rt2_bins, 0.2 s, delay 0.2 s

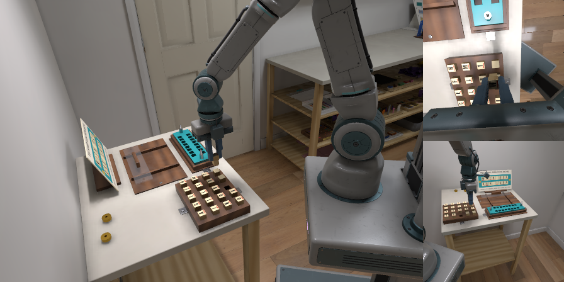R 439 -22 114, 0 0 -100, -80 -60 0, 18. Base. Camera 243 714 615, 23 -83 -51, -97 -22 -8

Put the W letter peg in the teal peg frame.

0 153 101 128 128 128 128 254 128 128 128
